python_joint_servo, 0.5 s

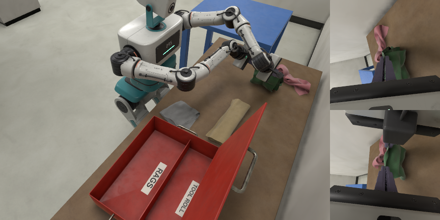R joints 90 -13 -84 70 51 -52 115, 553 295 129, 56 60 -57, -10 -63 -77, 2. L joints 111 9 -123 60 77 -96 -149, 648 281 127, 28 72 -64, -9 -64 -76, 4. Torso joints 282. Base. Camera 704 -803 904, -38 53 -76, 81 59 1
right.servo_j([1.564, -0.219, -1.462, 1.218, 0.885, -0.909, 2.012])
right.gripper.move(0.002)
left.servo_j([1.940, 0.163, -2.149, 1.049, 1.336, -1.683, -2.602])
left.gripper.move(0.004)
torso.move(0.282)
base.move(0.000, 0.000, 0.000)

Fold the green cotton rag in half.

right.servo_j([1.553, -0.082, -1.494, 1.375, 0.904, -0.948, 2.010])
right.gripper.move(0.000)
left.servo_j([1.881, 0.073, -2.103, 0.968, 1.361, -1.685, -2.573])
left.gripper.move(0.003)
torso.move(0.279)
